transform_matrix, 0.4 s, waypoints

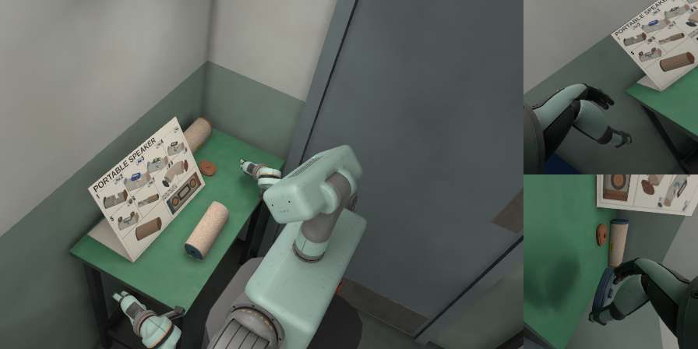R 365 -542 87, 9 -76 -65, 100 7 5, 63, tips 13 0 104, 18 78 105, 3 75 105. L 366 152 111, 37 -26 -89, -92 2 -39, 58, tips 13 -4 105, 18 -74 106, 3 -76 106. Base. Camera -41 552 1263, 22 -66 -72, -86 -48 18
right matrix: -0.006 0.996 0.086 0.365 0.647 0.070 -0.759 -0.542 -0.762 0.051 -0.645 0.087; gripper: 0.063; thumb: 0.013 0.000 0.104; index: 0.018 0.078 0.105; middle: 0.003 0.075 0.105
left matrix: -0.117 -0.921 0.370 0.366 -0.965 0.018 -0.262 0.152 0.235 -0.388 -0.891 0.111; gripper: 0.058; thumb: 0.013 -0.004 0.105; index: 0.018 -0.074 0.106; middle: 0.003 -0.076 0.106
base: 0.000 0.000 0.000

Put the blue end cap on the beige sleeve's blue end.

right matrix: -0.016 1.000 0.026 0.362 0.804 0.029 -0.594 -0.461 -0.595 0.011 -0.804 0.129; gripper: 0.048; thumb: 0.013 0.007 0.104; index: 0.018 0.071 0.105; middle: 0.003 0.074 0.105
left matrix: -0.031 -0.962 0.272 0.353 -0.823 -0.130 -0.552 0.057 0.567 -0.241 -0.788 0.085; gripper: 0.039; thumb: 0.013 -0.018 0.104; index: 0.018 -0.063 0.105; middle: 0.003 -0.065 0.106
base: 0.000 0.001 0.000
